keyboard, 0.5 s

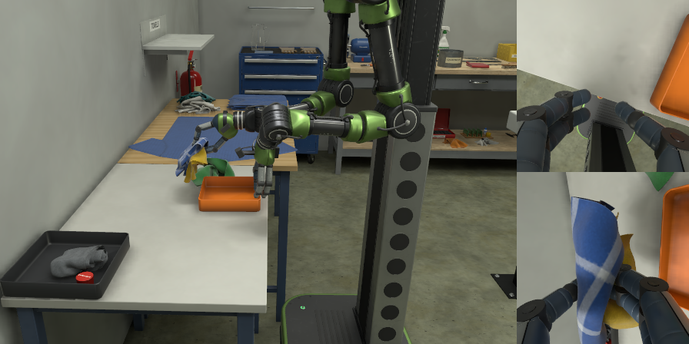R -186 501 1479, -75 66 1, 66 75 -1, 5, tips 0 -19 144, 12 3 146, -12 3 146. L 7 553 1260, -12 99 0, -23 -3 97, 26, tips 0 22 146, 12 -22 147, -12 -21 147. Base. Camera 686, 0 37 93, 100 -1 0

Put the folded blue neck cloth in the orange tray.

R> a22 f33 j3 x5 L> x1
